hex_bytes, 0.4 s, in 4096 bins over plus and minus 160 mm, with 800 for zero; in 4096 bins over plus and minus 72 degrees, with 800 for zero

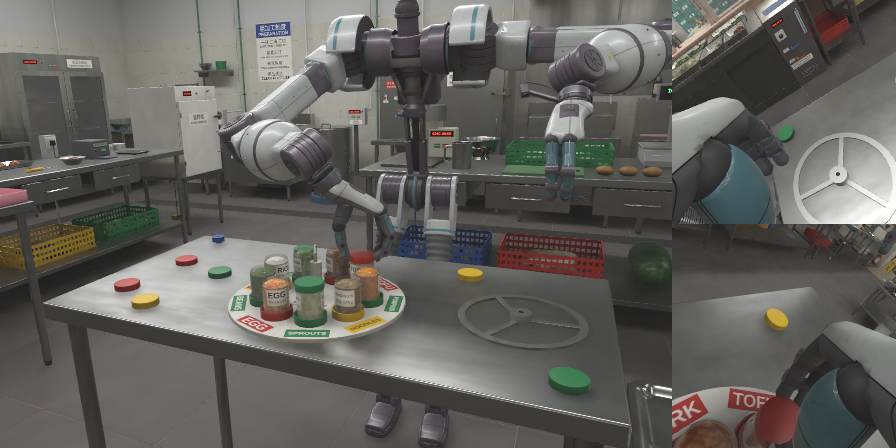R 50 351 1090, 0 100 -1, 100 0 5, 48, tips 21 20 153, 30 89 154, 5 88 154. L 430 199 1003, 0 100 -1, 37 1 93, 75, tips 21 -10 153, 30 -106 155, 6 -106 155. Base. Camera 445, -1 25 97, 100 3 0

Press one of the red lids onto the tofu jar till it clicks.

7FA809729800800800B808008008008008008008008008008008008008008008005D4800800800800800800800800800800800800
